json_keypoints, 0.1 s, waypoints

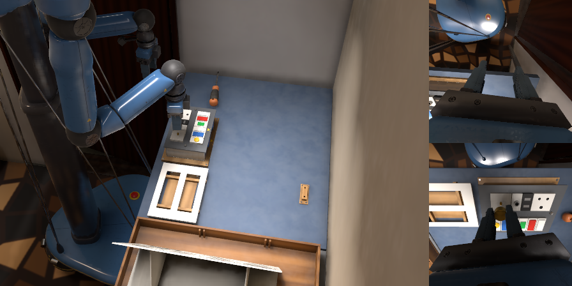R 306 -63 956, 0 0 -100, 8 100 0, 23. L 216 222 947, -1 0 -100, 36 93 0, 53. Base. Camera 320 -1262 2214, 6 66 -75, 100 -9 0
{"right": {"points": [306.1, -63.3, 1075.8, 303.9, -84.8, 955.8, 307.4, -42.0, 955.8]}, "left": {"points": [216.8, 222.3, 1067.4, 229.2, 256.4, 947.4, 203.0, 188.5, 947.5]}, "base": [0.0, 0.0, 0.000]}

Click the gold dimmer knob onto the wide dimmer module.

{"right": {"points": [305.0, -62.2, 1062.4, 303.3, -79.2, 942.5, 306.1, -45.5, 942.4]}, "left": {"points": [215.9, 222.4, 1067.6, 228.5, 256.5, 947.6, 202.3, 188.5, 947.6]}, "base": [-0.5, 0.3, -0.001]}
